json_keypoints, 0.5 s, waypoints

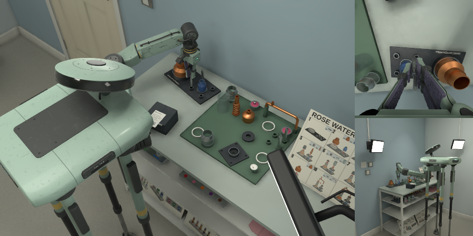R 705 184 126, -1 -1 -100, 0 100 -1, 11. Base. Camera -257 -909 1442, 41 53 -75, 74 -67 -7
{"arm": {"points": [706.1, 184.8, 246.3, 705.3, 168.4, 126.4, 705.3, 199.4, 126.2]}, "base": [0.0, 0.0, 0.000]}

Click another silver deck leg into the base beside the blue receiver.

{"arm": {"points": [709.2, 192.4, 232.9, 709.2, 182.2, 112.9, 709.2, 202.5, 112.9]}, "base": [-0.1, -0.3, 0.000]}
